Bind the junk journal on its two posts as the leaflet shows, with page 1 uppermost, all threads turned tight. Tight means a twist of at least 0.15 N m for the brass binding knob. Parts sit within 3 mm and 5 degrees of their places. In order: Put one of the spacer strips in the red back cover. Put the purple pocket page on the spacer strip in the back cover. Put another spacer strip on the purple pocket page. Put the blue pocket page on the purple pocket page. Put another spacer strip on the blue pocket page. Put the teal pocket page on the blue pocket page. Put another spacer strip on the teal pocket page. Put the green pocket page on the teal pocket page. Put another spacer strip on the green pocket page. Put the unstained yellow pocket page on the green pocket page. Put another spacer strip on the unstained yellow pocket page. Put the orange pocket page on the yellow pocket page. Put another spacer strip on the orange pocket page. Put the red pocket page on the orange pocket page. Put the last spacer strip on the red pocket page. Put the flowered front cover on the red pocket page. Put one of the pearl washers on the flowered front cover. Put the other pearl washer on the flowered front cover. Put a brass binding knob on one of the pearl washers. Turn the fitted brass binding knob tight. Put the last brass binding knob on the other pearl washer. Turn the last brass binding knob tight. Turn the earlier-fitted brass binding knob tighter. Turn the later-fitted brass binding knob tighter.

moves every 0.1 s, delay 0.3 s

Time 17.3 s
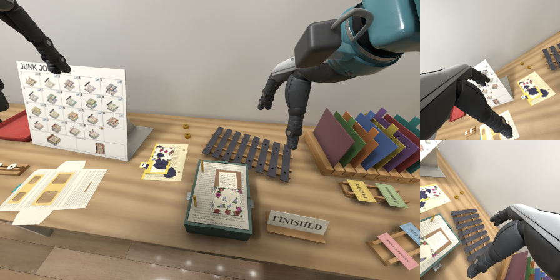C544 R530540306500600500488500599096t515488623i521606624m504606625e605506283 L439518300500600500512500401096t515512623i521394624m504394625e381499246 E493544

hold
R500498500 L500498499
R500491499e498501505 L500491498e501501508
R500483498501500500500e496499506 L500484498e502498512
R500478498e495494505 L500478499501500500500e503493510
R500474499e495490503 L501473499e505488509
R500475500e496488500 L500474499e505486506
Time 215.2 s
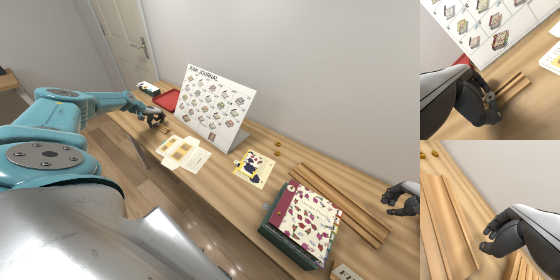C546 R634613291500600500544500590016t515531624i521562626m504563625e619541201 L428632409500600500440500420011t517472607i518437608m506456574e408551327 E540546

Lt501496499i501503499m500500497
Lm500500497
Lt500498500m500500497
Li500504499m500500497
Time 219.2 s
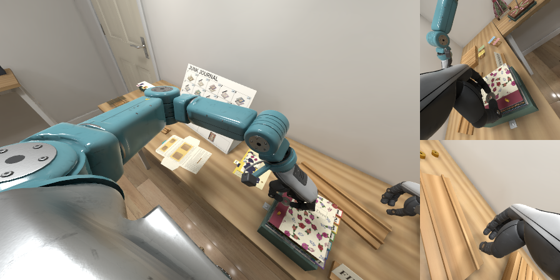C546 R634613291500600500544500590016t515531624i521562626m504563625e619541201 L550596285500600500412500548008t518470606i518438608m506455564e471555338 E540546

L509497479499505499500
L503498491499502500500
hold
L500500500
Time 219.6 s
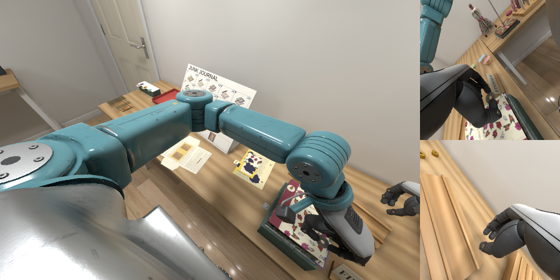C546 R634613292500600500544500590016t515531624i521562626m504563625e619541201 L559593264500600500423500563008t518470606i518438608m506455564e490554331 E540546

hold
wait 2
B500498503
B500495511
B500491522
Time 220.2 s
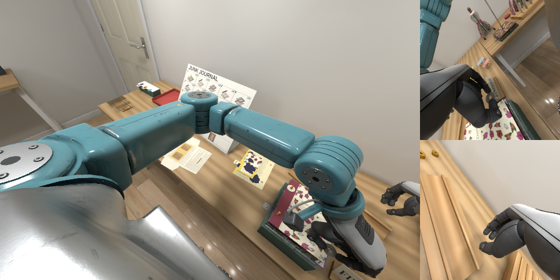C546 R634613291500600500544500590016t515531624i521562626m504563625e619541201 L560593262500600500424500565008t518470606i518438608m506455564e492554329 E540546

B500487533
B501483543
B501479553
B501475561
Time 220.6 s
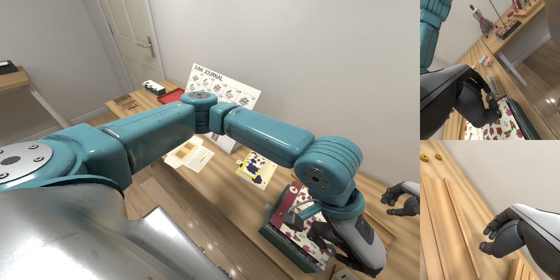C546 R634613291500600500544500590016t515531624i521562626m504563625e618541199 L560593262500600500424500565008t518470606i518438608m506455564e493554330 E540546

B501472567
B501471572
B502470575
B502470576
